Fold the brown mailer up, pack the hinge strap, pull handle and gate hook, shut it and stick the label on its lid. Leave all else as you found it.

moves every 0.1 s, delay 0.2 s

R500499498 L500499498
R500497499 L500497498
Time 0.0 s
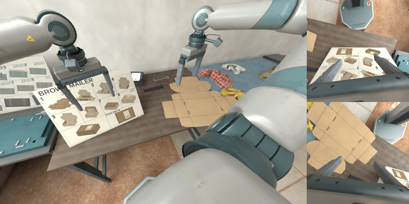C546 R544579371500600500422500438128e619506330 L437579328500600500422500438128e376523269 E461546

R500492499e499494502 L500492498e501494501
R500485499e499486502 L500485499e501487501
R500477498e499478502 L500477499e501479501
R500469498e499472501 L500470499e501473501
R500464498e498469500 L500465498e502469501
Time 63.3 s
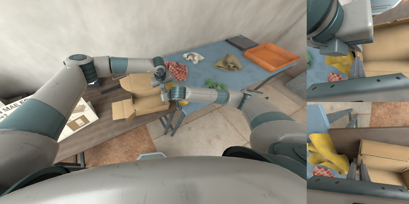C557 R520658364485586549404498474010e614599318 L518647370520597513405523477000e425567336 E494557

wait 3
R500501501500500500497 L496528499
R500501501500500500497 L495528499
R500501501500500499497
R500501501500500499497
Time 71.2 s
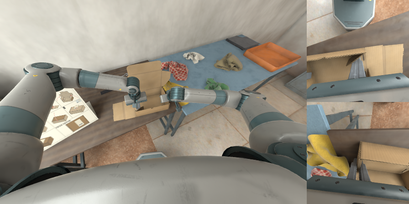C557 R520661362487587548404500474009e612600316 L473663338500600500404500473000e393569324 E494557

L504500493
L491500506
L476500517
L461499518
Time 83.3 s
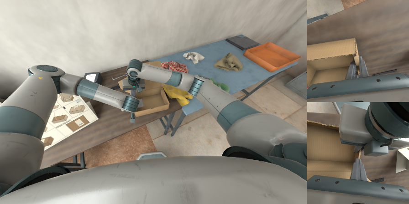C557 R461646354478597503406479473000e557596337 L462660347487587548404500474009e392571324 E494557

hold
hold
hold
hold
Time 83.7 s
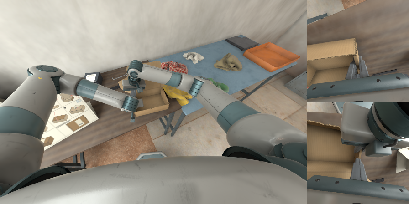C557 R460647355477597502406478473000e557597337 L461660348487586548404500474010e392571324 E494557

R506503496
R516485494
R536474498
R556467505501500500525e551483504
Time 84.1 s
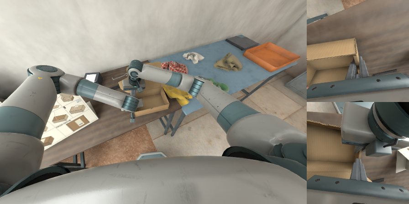C557 R461647355477597502406478473000e558597337 L462660348487586548404500474010e392571324 E494557

R570470514501500500500e563481501
R577481519501499500540e568483496
R580488523501493498528
R581491525501486496540
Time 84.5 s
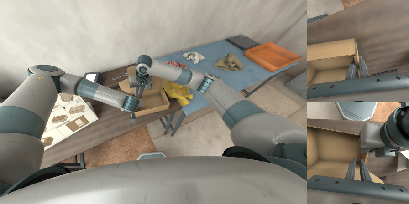C557 R475639355477597503406479473025e571593337 L462660347487587548404500474010e393571323 E494557

R581492526502476494500
R582494526502468492529
R582497526503463490500
R582501526503461489504
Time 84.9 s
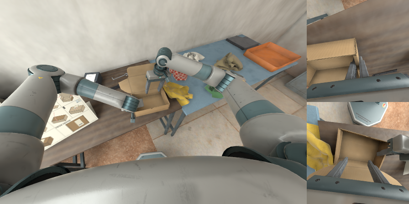C557 R500636363480598502410482461080e592587334 L462659347487587548404500474009e393571323 E494557

R581507526503460489500
R579512527503461490500
R570516524503465491500
R557518519503471492500
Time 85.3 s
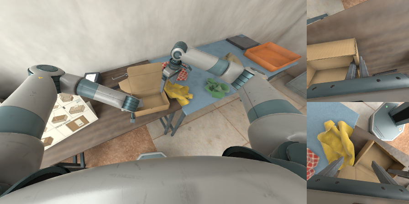C557 R525636371490599499431492428112e606579331 L462659347487587548404500474009e392571323 E494557

R537513512502480495500
hold
R507502502
hold
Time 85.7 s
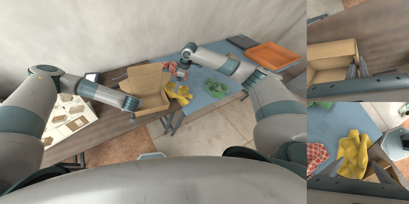C557 R545641378498600500459499409112e614577327 L462659347487587548404500474009e392571323 E494557

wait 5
R499498499
hold
hold
R499520500
R498540500e492516499
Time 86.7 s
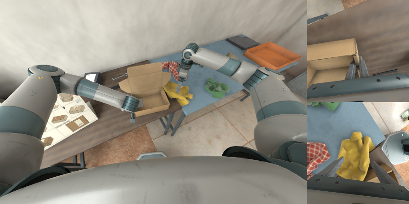C557 R547642379499600500463500407112e614576327 L462659347487587548404500474009e392571323 E494557

R498555500
R499554500
R499545500
R500534499
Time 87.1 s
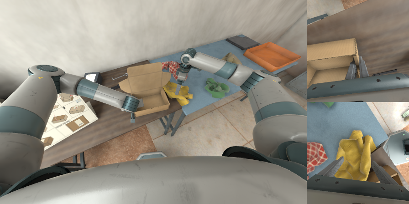C557 R546651379500600499463499407112e613580326 L462660347487587548404500474009e392571323 E494557

R500521499
hold
R499504499
R499501499500500500460
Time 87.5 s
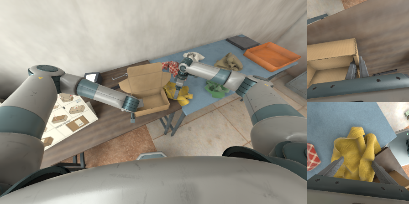C557 R547664379500600500463499407112e611586325 L462660347487587548404500474009e392571323 E494557

R499500499500500500460
R500499499500500500460
R500498499501500500469
hold
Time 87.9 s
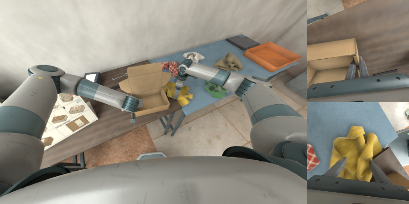C557 R546665380499600500463499407075e611587325 L462660347487587548404500474009e392571323 E494557

hold
R499499499
hold
R499499499500500499460
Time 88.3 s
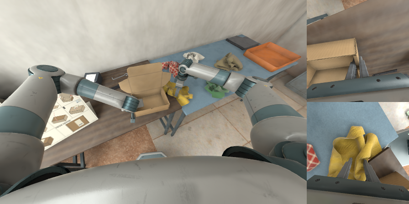C557 R547665380499600500463500407044e611587324 L462660347487587548404500474009e392571323 E494557

R500499499500500499460
R500499499500500500493
R500499499500500500495
hold
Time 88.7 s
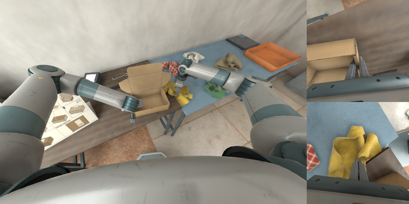C557 R546665379500600500463500407002e611587325 L462660347487587548404500474009e392571323 E494557

hold
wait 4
R503483501
R507466503
R513448506
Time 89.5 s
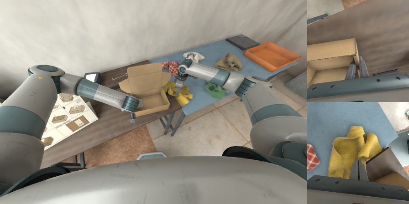C557 R547665379500600500463500407002e611587325 L462660347487587548404500474009e392571323 E494557

R518439506
R522434509
R525433511e513464504
R529436515
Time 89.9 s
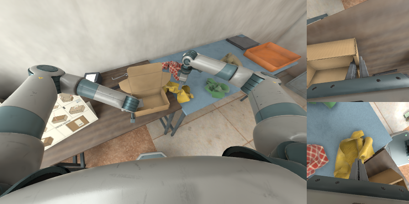C557 R551650382500600501463500407002e614581325 L462660347487587548404500474009e392571323 E494557

R534439518
R540446521
R545454522
R543465521
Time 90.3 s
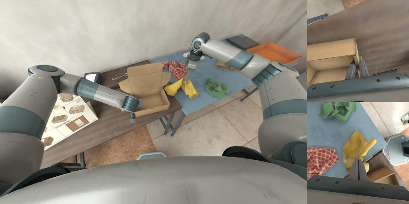C557 R560630387500600500463500407002e619570325 L462660347487587548404500474009e392571323 E494557

R538474518
R525484512
hold
hold
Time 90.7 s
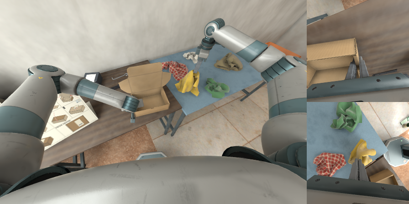C557 R573620393499600500463500407002e622563324 L462660347487587548404500474009e392571323 E494557

hold
hold
hold
hold
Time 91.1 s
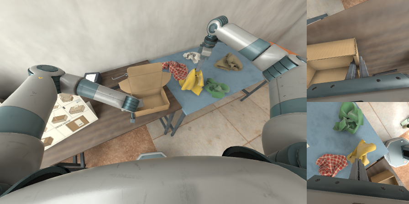C557 R576618395500600500463500407002e623562324 L462660347487587548404500474009e392571323 E494557

hold
hold
hold
hold
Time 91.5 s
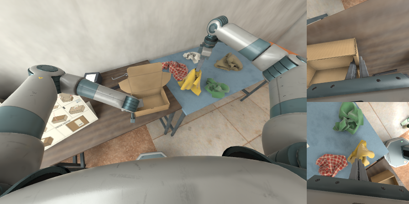C557 R576618395500600500463500407002e623562324 L462660347487587548404500474009e392571323 E494557

hold
hold
hold
hold
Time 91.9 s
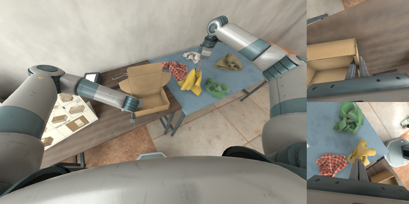C557 R576618395500600500463500407002e623562324 L462660347487587548404500474009e392571323 E494557

hold
hold
hold
hold
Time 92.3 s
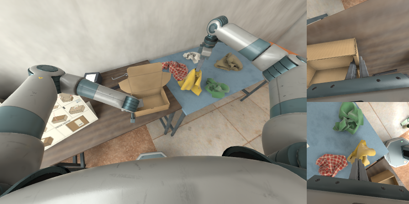C557 R576618395500600500463500407002e623562324 L462660347487587548404500474009e392571323 E494557

hold
hold
hold
hold
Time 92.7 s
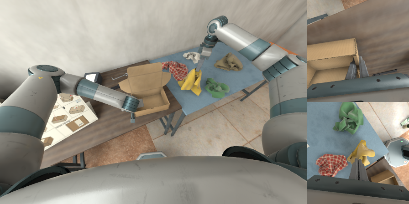C557 R576618395500600500463500407002e623562324 L462660347487587548404500474009e392571323 E494557

hold
hold
hold
hold
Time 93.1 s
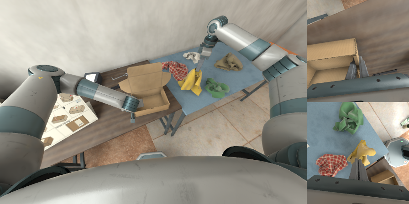C557 R576618395500600500463500407002e623562324 L462660347487587548404500474009e392571323 E494557

hold
hold
hold
R496515496
R493532493
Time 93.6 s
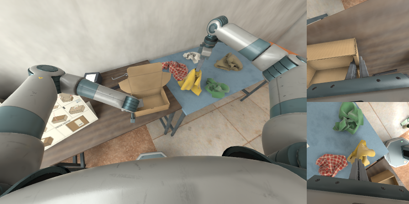C557 R576618395500600500463500407002e623562324 L462660347487587548404500474009e392571323 E494557

R489549490
R488557490e495527497
R487561489e494527497
R487562488
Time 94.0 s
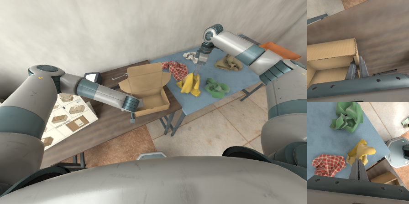C557 R574628393500600500463500407002e623565324 L462660347487587548404500474009e392571323 E494557

R487558488
R488552489
R490542491
R493532493
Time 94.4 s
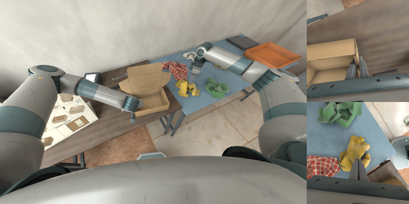C557 R570648390500600500463500407002e621574322 L462660347487587548404500474009e392571323 E494557

R495520495
hold
hold
hold
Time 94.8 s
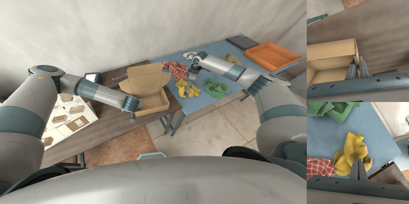C557 R568658388500600500463500407002e620580321 L462660347487587548404500474009e392571323 E494557

hold
R499499499500500500538 L499499499500500500519
hold
hold
hold
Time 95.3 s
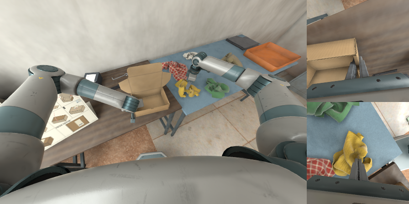C557 R567659388500600500463500407013e620581321 L462660347487587548404500474018e392571323 E494557

R500496498 L500496497
R500480498 L502480489
R500460498500501500500 L504461480500499500500
R501441494500505500500 L501445474500493498500
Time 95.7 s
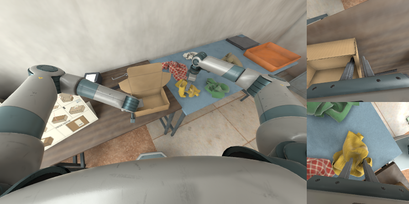C557 R567659388500600500463500407040e620581321 L462659346487587548404500474028e392571323 E494557

R504432486501510500500e516471498 L493439474499486496504
R508432474501515501500e524470490 L474447486497476493500
R511435464501519501500 L455459501496468490507
R513438456501521501500 L440471513495462488500
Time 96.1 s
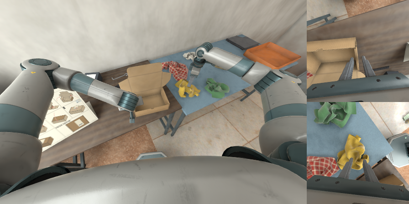C557 R568642386500600501457501410040e623575321 L462643339485587547406502466032e392565325 E494557

R514440452501522501500 L434478520495460487506
R514441450501522501500 L434483526494459487500
R515443450500522501500 L436487531495459487507
R515447454500521501500 L441493539495459488500
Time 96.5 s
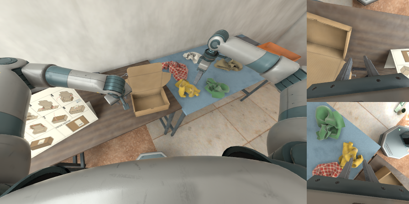C557 R572622373499600503438502421040e633566314 L445634343480592535428510432045e377559317 E494557

R513454460500518501500 L447500546495459488507e479497481
R509468472500513501500 L455508554495459488500
L463514559495459487505
L471520562496460487500
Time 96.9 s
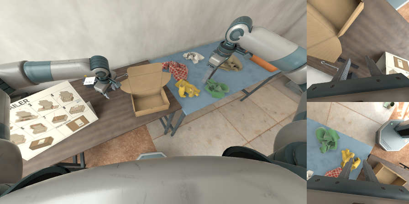C557 R577606359499600505423502437040e642559306 L427632356481596519466512407059e364556307 E494557

R500498497 L478525563496460487500
L482528563496460488500
L485532560496461488500
L489535550497467491500
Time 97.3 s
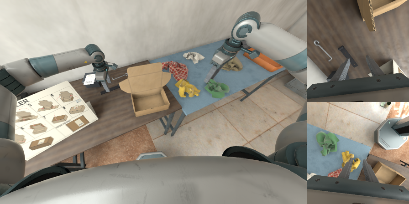C557 R578603357498600505420502440040e644557303 L417639376490599506512507401064e366560308 E494557

L492537537498476493500
L496528521500486496500
L498517510
hold
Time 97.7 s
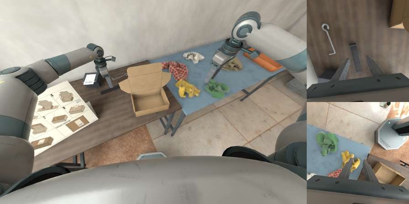C557 R578604356498600504420501440040e644557303 L413649391499600499546499411064e376567315 E494557

hold
hold
hold
hold
